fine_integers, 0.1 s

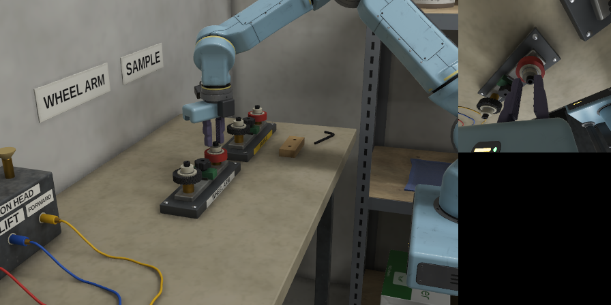R 603 78 941, 0 0 -100, -53 -85 0, 21. Camera 190 1119 1337, 33 -87 -36, -94 -34 -3
60281,7806,94112,30183,-8698,81,2051

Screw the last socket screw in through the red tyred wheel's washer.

60388,7897,94112,30409,-7919,101,0
